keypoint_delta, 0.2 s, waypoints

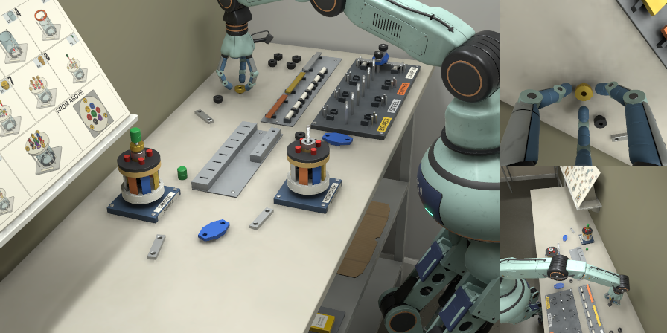R -67 948 1980, 0 100 0, -20 0 -98, 42, tips 0 -29 147, 25 14 146, -25 14 147. Base. Camera 977, -2 52 85, 100 4 0

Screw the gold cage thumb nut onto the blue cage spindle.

R500511500499500494501500506t500505500i496498500m504497500 B500500500
